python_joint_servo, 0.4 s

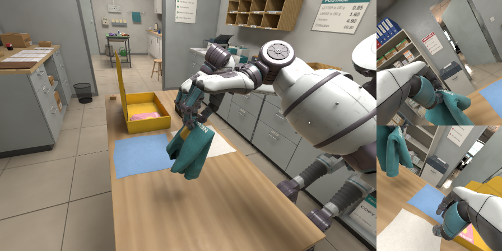R joints 108 59 -49 108 64 -89 39, 779 -330 178, 1 0 -100, 100 1 1, 31, tips 22 32 153, 30 84 155, 6 84 155. L joints 125 20 -65 94 32 -89 61, 903 -48 293, 43 1 -90, -90 -1 -43, 0, tips 20 -51 151, 30 -70 155, 6 -69 154. Torso joints 286. Base. Camera 1089 315 525, -37 -77 -52, -92 39 7
right.servo_j([1.893, 1.029, -0.849, 1.888, 1.112, -1.559, 0.685])
right.gripper.move(0.031)
right.move_thumb(0.022, 0.032, 0.153)
right.move_index(0.030, 0.084, 0.155)
right.move_middle(0.006, 0.084, 0.155)
left.servo_j([2.174, 0.352, -1.127, 1.646, 0.559, -1.553, 1.059])
left.gripper.move(0.000)
left.move_thumb(0.020, -0.051, 0.151)
left.move_index(0.030, -0.070, 0.155)
left.move_middle(0.006, -0.069, 0.154)
torso.move(0.286)
base.move(0.000, 0.000, 0.000)

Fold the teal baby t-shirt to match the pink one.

right.servo_j([1.891, 1.031, -0.848, 1.887, 1.113, -1.557, 0.684])
right.move_thumb(0.022, 0.033, 0.153)
left.servo_j([2.175, 0.350, -1.128, 1.645, 0.558, -1.554, 1.059])
left.move_thumb(0.024, -0.069, 0.144)
left.move_index(0.029, -0.055, 0.148)
left.move_middle(0.006, -0.063, 0.151)
base.move(0.000, -0.005, 0.000)
